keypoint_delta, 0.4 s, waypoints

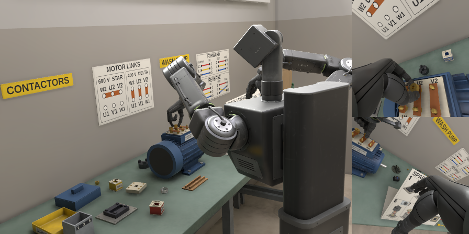R 327 297 1490, 0 100 0, -55 0 84, 81, tips 13 -10 103, 18 89 104, 3 90 105, -11 90 102, -24 88 86. L -27 398 1510, 0 100 1, 100 0 -6, 7, tips 12 -25 104, 13 -53 106, 6 -36 62, -8 -33 55, -18 -33 50. Base. Camera 599, -2 23 97, 100 7 0

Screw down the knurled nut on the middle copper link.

R500500500501500500501500500 L500501500488500489511500511t501490497i502512496m500500497r500499498l500500498 B500500500
